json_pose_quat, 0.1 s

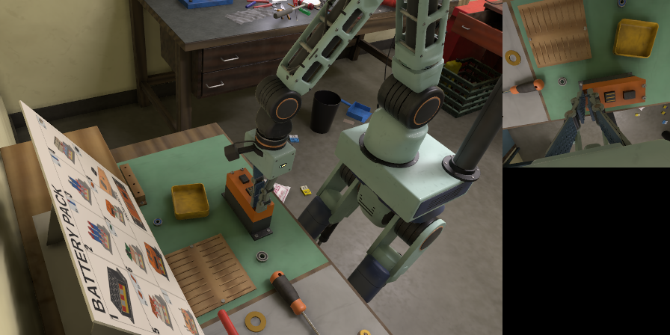R 382 -34 112, 0 -1 -100, 9 -100 1, 8. Base. Camera 790 469 795, -44 -60 -67, -85 51 11
{"arm": {"position": [0.382, -0.034, 0.112], "rotation": [0.005, 0.999, 0.044, -0.001], "gripper": 0.008}, "base": [0.000, 0.000, 0.000]}

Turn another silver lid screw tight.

{"arm": {"position": [0.381, -0.033, 0.110], "gripper": 0.023}}
